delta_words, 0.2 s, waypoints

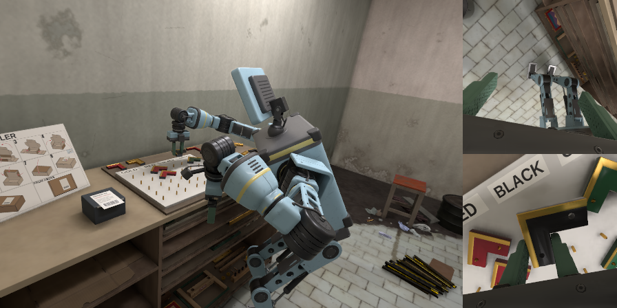R -236 520 1383, 0 100 0, 83 0 55, 30. L -11 444 747, -1 97 26, -1 -26 97, 110. Base. Camera 1486, 4 34 94, 99 -11 0

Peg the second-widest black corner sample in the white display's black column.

R right 13 down 2 near 17 cw 10 close 30 L right 0 B500500500
